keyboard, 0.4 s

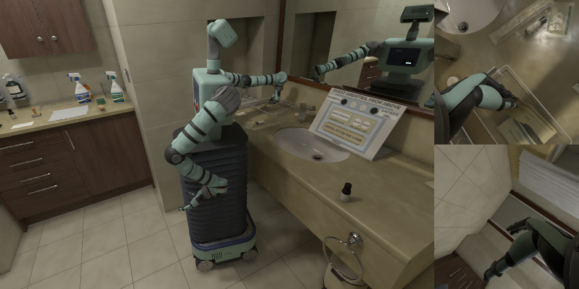R -211 794 818, -82 34 46, -42 18 -89, 81, tips 13 -10 103, 18 89 104, 3 90 105. L 380 588 1637, -49 68 55, -34 -73 60, 0, tips 15 -32 106, 19 -46 107, 4 -39 106. Base. Camera 1028, -3 50 87, 100 6 0

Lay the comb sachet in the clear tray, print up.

L> d6 f27 s12 i5 j2
